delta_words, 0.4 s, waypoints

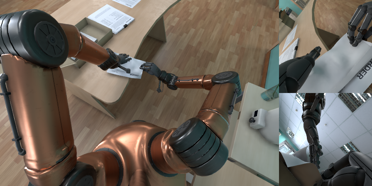R 14 638 483, -88 28 39, -25 -96 11, 0, tips 12 31 106, 17 43 106, 3 41 106, -10 39 102. L -95 601 453, 0 100 -1, -24 -1 -97, 25, tips 47 -87 62, 22 -121 81, 4 -129 86, -15 -122 82. Camera 1401, 0 90 44, 100 0 0

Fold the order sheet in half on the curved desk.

R right 0 open 1t503521493i499489496m501495497r500498499 L left 6 down 33 away 27 tipaway 3 ccw 3 close 1t500500500i500500500m500501501r501501500
